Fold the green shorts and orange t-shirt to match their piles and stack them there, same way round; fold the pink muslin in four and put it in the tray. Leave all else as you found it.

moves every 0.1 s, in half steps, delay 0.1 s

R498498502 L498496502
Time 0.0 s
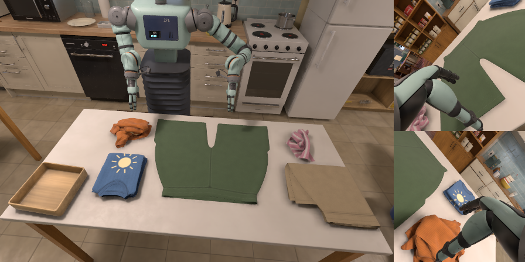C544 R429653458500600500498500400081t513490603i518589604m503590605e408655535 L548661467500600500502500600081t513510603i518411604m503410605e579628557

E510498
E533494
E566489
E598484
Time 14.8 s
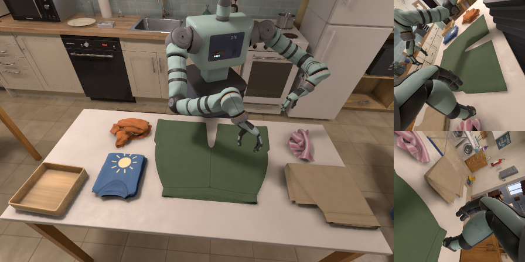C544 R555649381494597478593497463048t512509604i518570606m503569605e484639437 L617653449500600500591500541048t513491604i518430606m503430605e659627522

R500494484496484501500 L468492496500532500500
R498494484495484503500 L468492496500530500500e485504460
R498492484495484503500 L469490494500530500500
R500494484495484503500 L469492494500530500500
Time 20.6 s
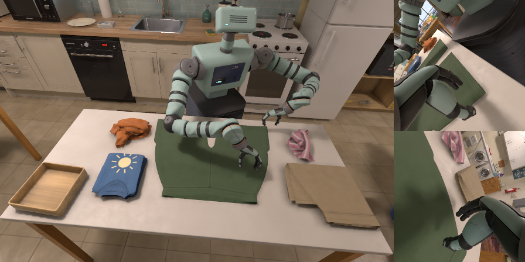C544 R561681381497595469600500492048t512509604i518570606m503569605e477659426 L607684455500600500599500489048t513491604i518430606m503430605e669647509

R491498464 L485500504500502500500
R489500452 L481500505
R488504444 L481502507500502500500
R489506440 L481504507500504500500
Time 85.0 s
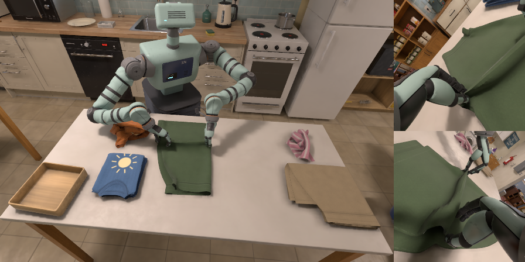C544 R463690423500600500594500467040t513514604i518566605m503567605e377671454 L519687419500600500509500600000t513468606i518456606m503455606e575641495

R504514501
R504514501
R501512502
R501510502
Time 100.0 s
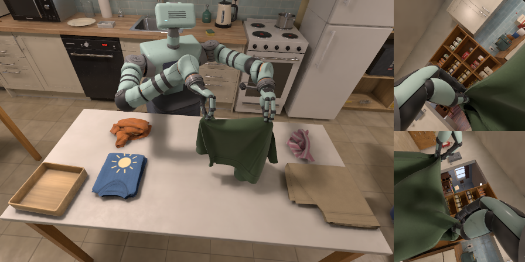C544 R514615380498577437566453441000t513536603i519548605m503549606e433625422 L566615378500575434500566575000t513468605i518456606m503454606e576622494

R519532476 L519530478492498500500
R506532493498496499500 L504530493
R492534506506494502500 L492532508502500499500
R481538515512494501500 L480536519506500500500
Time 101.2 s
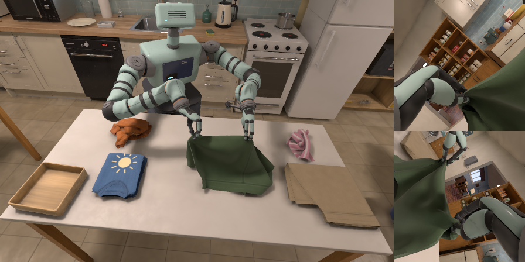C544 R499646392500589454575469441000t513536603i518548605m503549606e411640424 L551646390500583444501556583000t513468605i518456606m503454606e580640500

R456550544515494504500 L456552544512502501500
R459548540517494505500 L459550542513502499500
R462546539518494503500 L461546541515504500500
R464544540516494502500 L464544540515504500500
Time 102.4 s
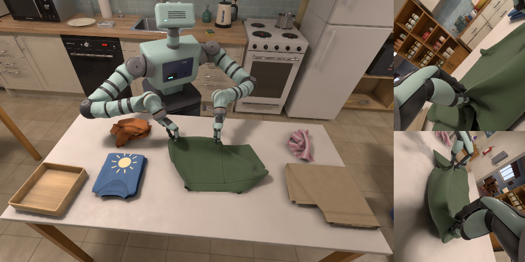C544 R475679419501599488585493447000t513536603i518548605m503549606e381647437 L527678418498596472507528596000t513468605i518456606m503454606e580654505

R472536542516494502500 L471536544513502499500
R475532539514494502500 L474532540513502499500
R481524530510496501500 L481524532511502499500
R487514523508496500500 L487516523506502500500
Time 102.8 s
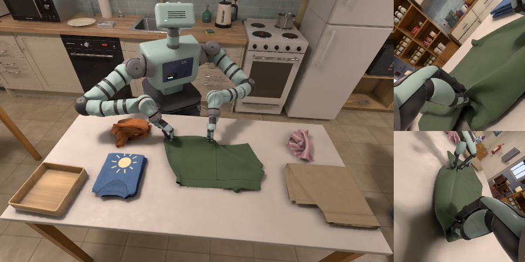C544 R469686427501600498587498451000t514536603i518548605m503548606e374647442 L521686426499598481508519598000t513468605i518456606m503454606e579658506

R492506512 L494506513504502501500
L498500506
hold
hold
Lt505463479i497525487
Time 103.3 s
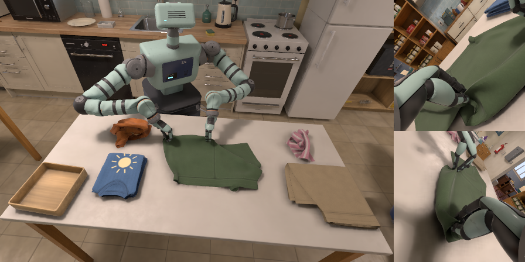C544 R468687429500600500587500452000t514536603i518548605m503548606e373647443 L520688428498598483509517598000t513468605i518456606m503454606e579658507

Rt502517492i498487494m501495497 Lt503475488i498514493m501505496
Rt500494500i499505499m501509499 Lt501500498i500494500m500490499
Rt499477502i500518500m501516500 Lt500519499i499478499m500483499
Rt500473502i501520500m500515500 Lt499524499i499478499m500479499
Rm500513500 Lt499522500i499480499m500485500
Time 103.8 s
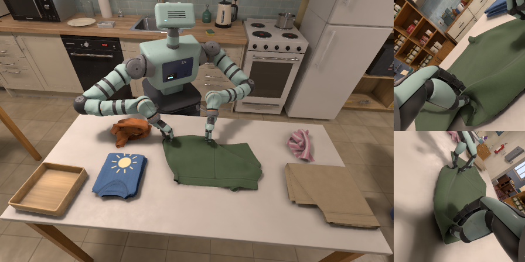C544 R468687429500600500587500452029t513520605i518562605m504561605e373647443 L520687428498598483509517598028t513480605i518440606m503440605e579658507

Rt500490500i500506500m500506500 Lt500510499i499492499
Rt500498500 Lt500502500m500498500
Ri500499500
hold
hold
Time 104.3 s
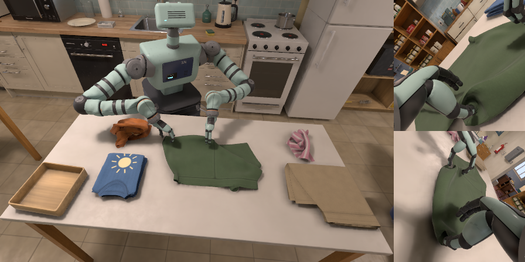C544 R468687429500600500587500452044t513511605i518568605m503567605e373647443 L520687428498598483509517598044t513489605i517432605m503432605e579658507

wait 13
R499482502 L503480503
R499464502 L507462504
R499448502 L510450507
R498442499500502500500 L516444511500498500500
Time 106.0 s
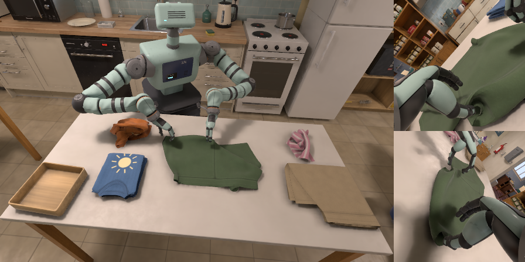C544 R468681428500600500587500451044t513511605i518568605m503567605e373642442 L521681428498598483509517598044t513489605i517432605m503432605e581654506

R501450496500510500500 L525450513502490501500
R507462491500516500500 L531462515506482502500
R512466487500520500500 L539466517508480502500
R516468482500522500500 L546470519506480500500
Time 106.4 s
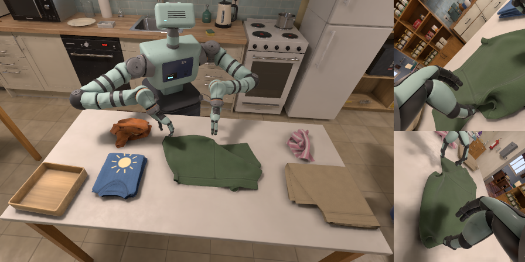C544 R469672426500600500582500442044t513511605i518568605m503567605e375637439 L528672431499599486498514599044t513489605i517432605m503432605e584648507

R522472479500520500500 L556472522506480500500
R528474475499520502500 L562474524508478502500
R533476470499520502500 L568476525508478502500
R539478465498520499500 L573478527506480500500
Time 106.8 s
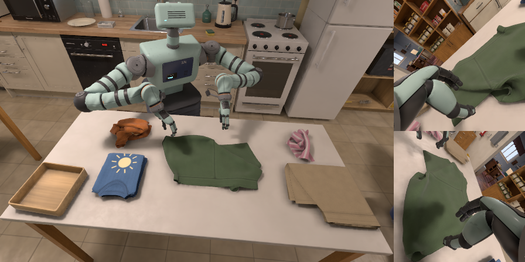C544 R475667420500600501572501430044t513511605i518568605m503567605e384636433 L541667436500600491482509598044t513489605i517432605m503432605e590642513

R542482460498522499500 L581480529506480500500
R548484455498522499500 L589484531506478500500
R555486453498520499500 L597486534506478500500
R558488450498520499500 L600488537508480502500
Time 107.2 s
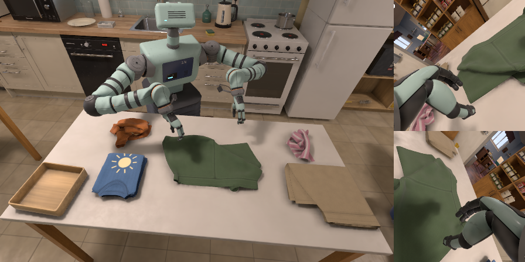C544 R485664410500600501560501420044t513511605i518568605m503567605e398636426 L561664442501600495467505594044t513489605i517432605m503432605e597636525

R556490449498518499500 L598490534506482502500
R553492453498516499500 L591494532504482499500
R544496461498514499500 L573496527504486499500
R531498471498510499500 L553494519504490499500
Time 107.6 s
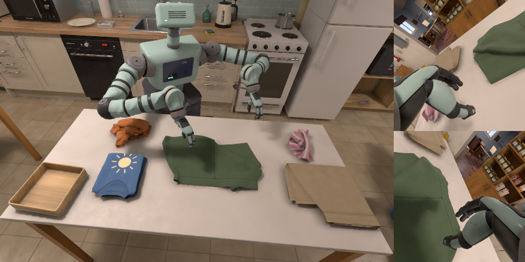C544 R497663399499600501549501413044t513511605i518568605m503567605e413636423 L580663449500600499455501589044t513489605i517432605m503432605e601632538

R515498485 L528496512
hold
hold
hold
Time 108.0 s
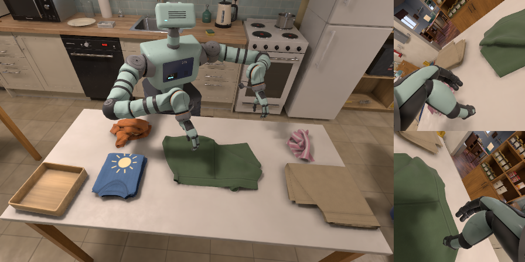C544 R499663397500600500547500412044t513511605i518568605m503567605e415637422 L584663451500600500453500588044t513489605i517432605m503432605e602632540

hold
hold
L498496499
R498498499 L496496499
hold
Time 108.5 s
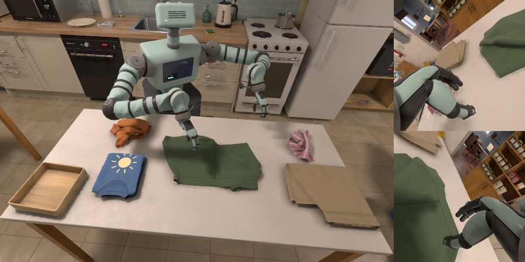C544 R499663397500600500547500412044t513511605i518568605m503567605e415637422 L584663450500600500453500588044t513489605i517432605m503432605e602632539

R498496501
hold
hold
B501502497
B504509487
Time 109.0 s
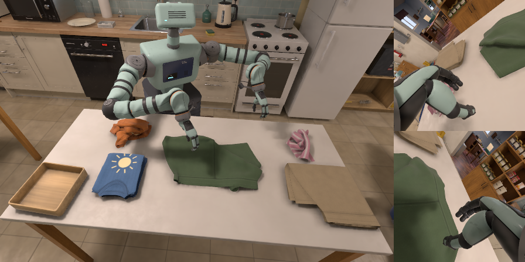C544 R499663397500600500547500412044t513511605i518568605m503567605e415637423 L584663450500600500453500588044t513489605i517432605m503432605e602632539

B507519474
B511528461
B516536449
B519543440
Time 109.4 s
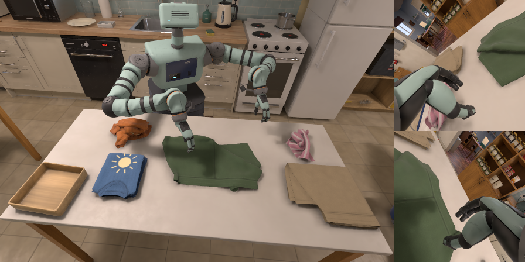C544 R494663395500600500537500407044t513511605i518568605m503567605e414637430 L584663438501600500464500593044t513489605i517432605m503432605e613632524

B521548432
B523551428
B524552426
B524551427
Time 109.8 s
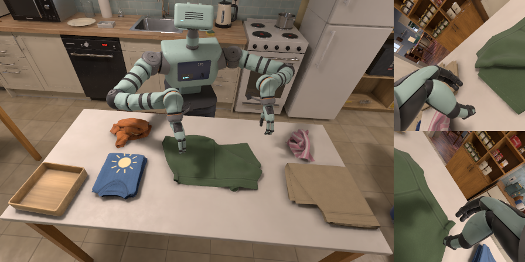C544 R486663393500600500516500401044t513511605i518568605m503567605e415637444 L583663415500600500485500599044t513489605i517432605m503432605e629632493

B522548432
B519543439
B516537448
B513529459
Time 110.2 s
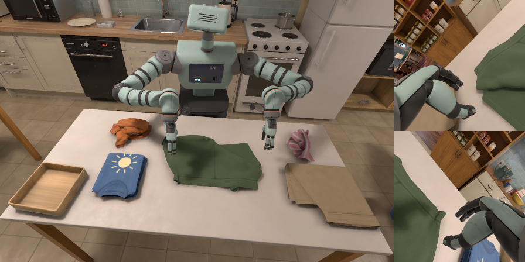C544 R478663392499600500497500400044t513511605i518568605m503567605e418637456 L578663396500600500503500600044t513489605i517432605m503432605e637632464

B509520471
R495498504 B504510485
hold
hold
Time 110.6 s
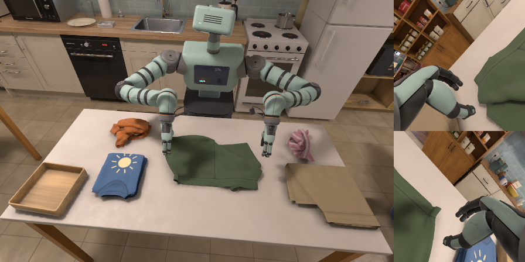C544 R475663392500600500491500400044t513511605i518568605m503567605e418637459 L575663390500600500509500600044t513489605i517432605m503432605e639631455

hold
hold
hold
hold
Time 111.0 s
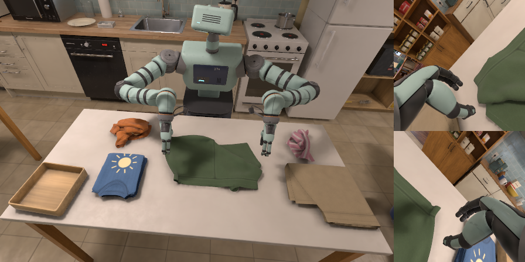C544 R475663392500600500491500400044t513511605i518568605m503567605e419637459 L575663390500600500509500600044t513489605i517432605m503432605e639632455

hold
hold
E503498
E518485
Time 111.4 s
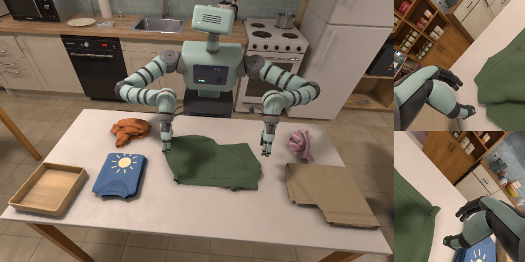C544 R475663392500600500492500400044t513511605i518568605m503567605e419637459 L575663390500600500509500600044t513489605i517432605m503432605e639632455

E538468
E550458
E542465
hold
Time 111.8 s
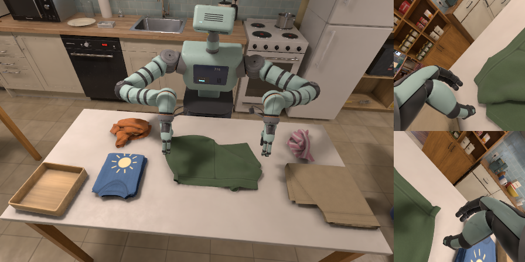C544 R475663392500600500491500400044t513511605i518568605m503567605e419637459 L575663390500600500509500600044t513489605i517432605m503432605e639632455

hold
hold
hold
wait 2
R500498498500494500500t500501500i500499500m500499500 L498498498t500498500i501501501
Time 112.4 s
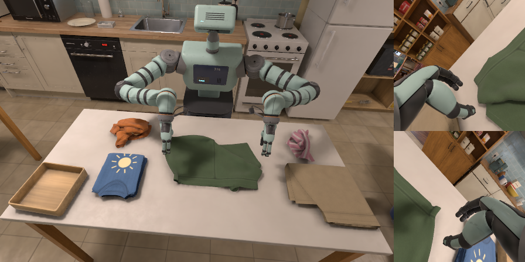C544 R475663392500600500491500400044t513511605i518568605m503567605e419637459 L575663390500600500509500600044t513489605i517432605m503432605e639632455

R499498494500488500500t500503499i500498500 L497498494
R499498492500482500500t500510499i500494500m500497500 L495498488t501489499i500506500m500503500
R499498490500476500500t500503500i500498500m500499500 L493498485t500498500i500502500m500502500
R501500486500472500500t500499500i500501500 L492500483t500494499i500505499m500502500
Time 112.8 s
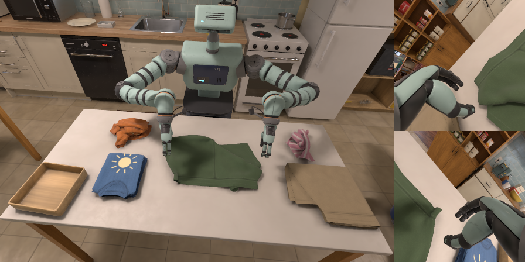C544 R475663390499600500502500400036t513516604i518564605m504566605e419638460 L575663388500600500509500600037t513484604i518435605m504433605e637632453

R501502484500470500500i500502500 L492502481t499502500i500501500m500502500
R501502484498468498500t500497500 L492502481
R503504486498468498500 L492504481
R503506486500468500500 L492506483
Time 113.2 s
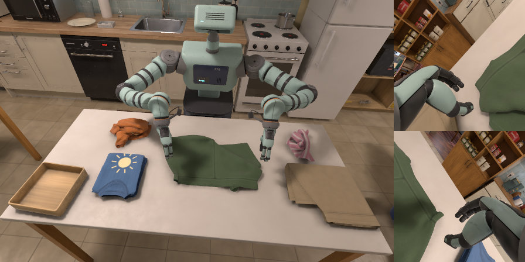C544 R476664386500600500526500403039t513514604i518565605m504566605e419641460 L573664383500600500509500600035t513484604i518437605m504436605e634634450

R503508488500468500500 L492508483
R503508488500470500500 L494510482
R503508488500470500500 L494512482
R505510489498468498500 L493512485
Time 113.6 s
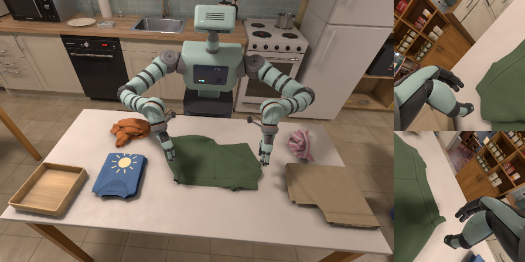C544 R476667383500600501548501412039t513513604i518565605m504566605e422643458 L572667379500600500509500600035t512485604i518437605m504436605e631636448

R505512489498468498500 L493512485
R505514489500468500500 L495514486
R507514489500468500500 L495516486
R507516491500468500500 L495518486
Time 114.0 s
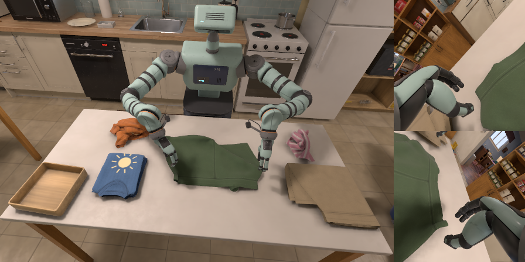C544 R477670380500600500568500427039t513513604i518565605m504566605e426646456 L570671375501600500509500600036t512485604i518437605m504436605e628639446

R505516491498468500500 L495518486
R505518493498468500500 L495518486
R507520493500468500500 L495520486
R507520493500470500500 L495522488
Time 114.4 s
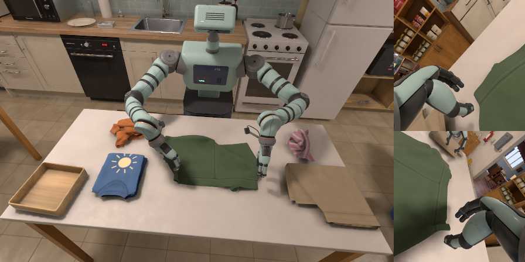C544 R479675377500600500584500446039t513513604i518565605m504566605e432647453 L569676371500600500509500600036t512485604i518437605m504436605e625642445

R507520493500470500500 L497522488
R508522495500468502500 L495524490
R508524495500468502500 L495524490
R508526497498472500500 L495526490
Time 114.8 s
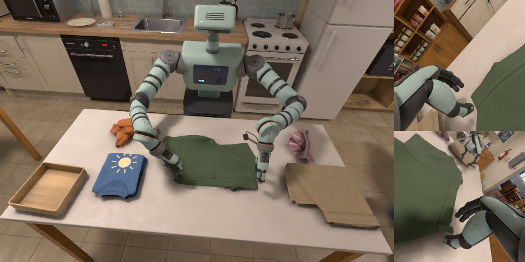C544 R481681375500600501595500468039t513513604i518565605m504566605e440647449 L568682368500600500509500600036t512485604i518437605m504436605e623645444

R508532497498478500500 L495530490
R508540499500488500500 L497536492498500500500
R510546499 L497542494
R508540501 L498538496
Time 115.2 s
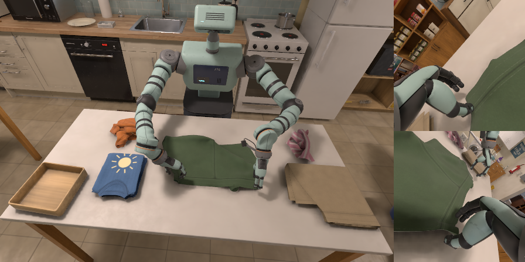C544 R482689374501600501598500481039t513513604i518565605m504566605e447648447 L567690366500600500509500600036t512485604i518437605m504436605e620649444

R506528501 L498526498
R502514504 L498510500
L498502502
hold
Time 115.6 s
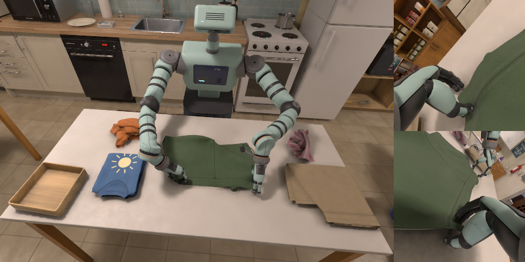C544 R484695374501600500598499481039t513513604i518565605m503565605e449650447 L567695365500600500509500600036t512485604i518437605m504436605e619651444

hold
L500498502t501501500
Ri500501500 Lt501501501
Rt500502500i500498500m500499500 Lt501498500i500502500m500502500
R500500504t500507499i500497500 Lt501496500i500503500m500501500
Rt500502500i500499500m500499500 L500500504t501488498i500508499m500504500
R502500502t500504500i500498500 L501500506t500497500i500503500
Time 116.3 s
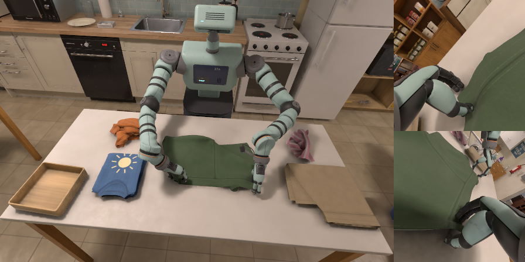C544 R484695374501600500598499481034t513517604i518564605m503564605e449650447 L567695365500600500509500600032t513483604i518439605m504437605e619651445

Rt501512498i500491499m500496500 Lt501490499i500506499m500504500
R502500502t500503500i500496500 L500498504t502480494i499514496m500508498
R502500502t500503501i500496501m500496501 L500498504t503469487i499521492m500511496
Rt499499501i500497501m500497501 L498498504t503473487i499519493m500511496
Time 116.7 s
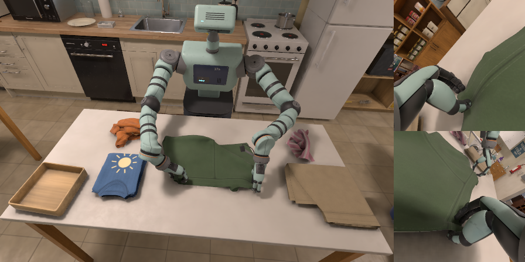C544 R485695373501600500598499481024t513523604i518559605m503560604e450649447 L567695366500600500509500600009t514468602i517450603m504444604e620652445

R500500504t499502501i500496501m500496501 L499496506t502481491m500509498
R502500504t500503500i500495500m500495500 Li500514494
Rt500505500i500494500m500495500 L500496504t503482491i501516494m500505499
R500502504t500506500i500493500m500495500 L501498506t503481489i501518492m500506498
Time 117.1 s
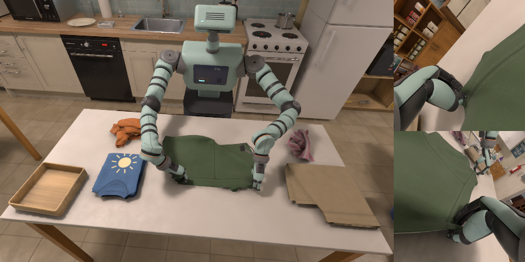C544 R486695373501600500598499481018t513524605i518555606m503556605e450649447 L567695367500600500509500600000t513462600i516451603m503451603e620652445

R500500504i500493500m500495500 Lt503480489i499519492m501507498
R500502504t500506500i500492499m500495500 L498496504
R500502504t500506499i500491499m500495500 L499496506t503479489i498519491m501507498
R500502504t500507499i500495499m500495500 Li498520491m500507497
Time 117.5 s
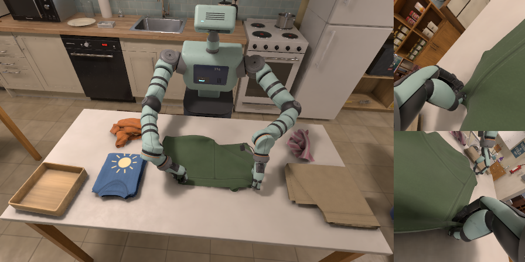C544 R486694373501600500598499481009t513528605i518549606m504550605e451649446 L567695367500600500509500600000t514462600i519453604m504453603e621652446

R500502504t500507499i499498499m500495500 L498498504t503478488
Rm500494500 Li498521490m500508497
Rm500494499 Lt504477487i499522489
Rt500506499i500496499m500497499 Li499522489m500508496
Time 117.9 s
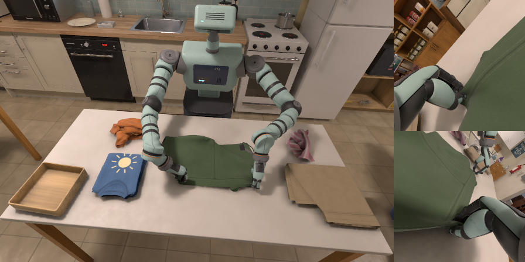C544 R487694373501600500598499481003t513531605i518548606m503546606e451649446 L567695368500600500509500600000t513462601i518452605m504453604e621652446

Rt502519492i499487495m500494496 Lm500509496
Rt504531485i499480491m501490494
Rt505536479i498477488m501487493 Lt504476486i498522489
L500496502
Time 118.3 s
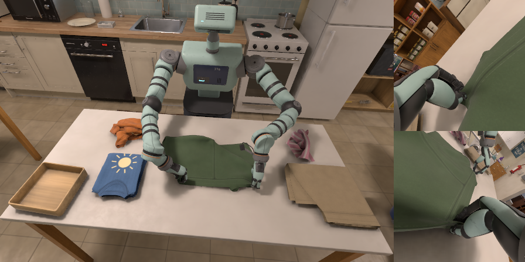C544 R487695373501600500598499481000t512533605i517545605m504545605e451649446 L567695368500600500509500600000t513462601i518453605m503454604e621652446

Li498523489
R499494506 L500492504
R499488506 L500484504
R499478506 L498476504t504475486i498523488m501509496
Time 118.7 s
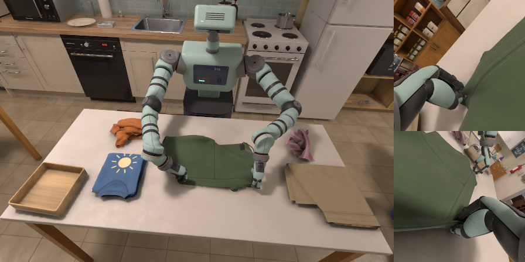C544 R487694373500600500598500481000t513533605i518544605m505545605e451649446 L567694368500600500509500600000t513462602i518453606m503455604e621651446

R499468508 L498470504
R499464508 L501464506t504474485
R499462506 L501460506i498524488m501509495
R499462506 L498460504
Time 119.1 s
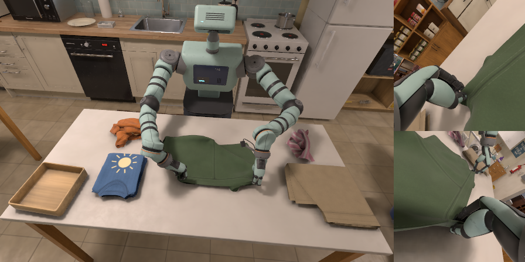C544 R487688373500600500598500481000t513533605i518544605m505545605e448647446 L567688369500600500509500600000t513462602i518453606m503455604e622648445

R499462508 L498462504
R499464506 L500466504i498524487
R501466506 L500468504
R501474506 L500474504
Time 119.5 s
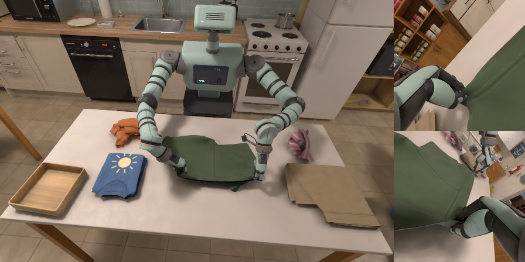C544 R487681374500600500598500481000t513533605i518544605m505545605e447645446 L567681369500600500509500600000t513462602i518453606m504455604e623644445

R498482504 L498480504
R498488504
hold
L500496502
